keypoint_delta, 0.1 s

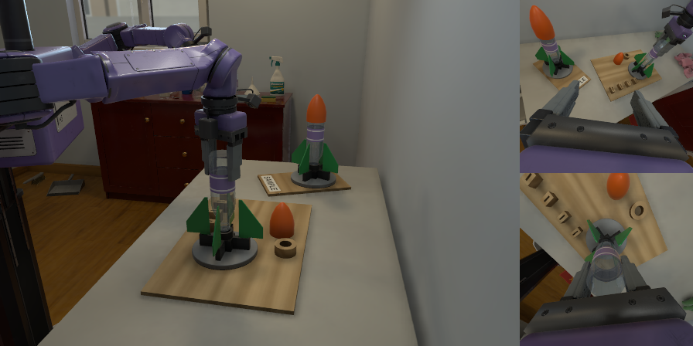R -77 286 758, 0 100 0, 82 0 -58, 51. L -140 176 1178, 53 61 -59, -69 -10 -72, 94. Base. Camera 486, 0 36 93, 100 0 0

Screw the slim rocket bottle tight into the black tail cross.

R500513500504500497497500503 L500500500 B500500500
